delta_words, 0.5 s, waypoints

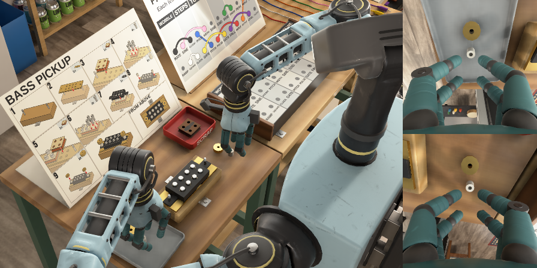R 104 970 866, 8 100 -3, 37 0 93, 22, tips 18 -19 131, 19 19 131, -19 19 131, -19 -19 131. L -101 967 603, 7 100 -5, 60 0 80, 22, tips 19 19 131, 19 -19 131, -19 -19 131, -19 19 131. Base. Camera 1016, 1 73 68, 100 -1 0

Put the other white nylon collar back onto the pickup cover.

R down 29 near 1 open 1t500501500i500500500m500500500r500500500 L right 2 down 28 away 1 open 1t500500500i500500500m500500500r500500500 B500500500
